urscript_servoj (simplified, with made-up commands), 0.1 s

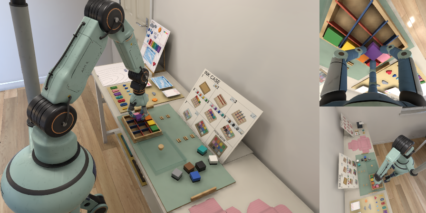R joints -26 30 119 -5 23 -74, 373 199 67, 2 4 -100, -24 97 3, 38, tips 0 -25 146, 24 14 146, -23 14 146. Torso joints 290. Base. Camera 12 -705 836, 38 71 -59, 90 -44 4
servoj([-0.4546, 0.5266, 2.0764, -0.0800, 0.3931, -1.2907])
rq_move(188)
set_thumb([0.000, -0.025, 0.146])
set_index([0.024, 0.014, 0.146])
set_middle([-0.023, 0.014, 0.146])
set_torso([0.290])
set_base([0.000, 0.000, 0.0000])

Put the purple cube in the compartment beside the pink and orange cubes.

servoj([-0.4417, 0.5452, 2.1051, -0.0386, 0.3107, -1.3291])
rq_move(215)
set_thumb([0.000, -0.019, 0.144])
set_index([0.016, 0.010, 0.144])
set_middle([-0.016, 0.010, 0.143])
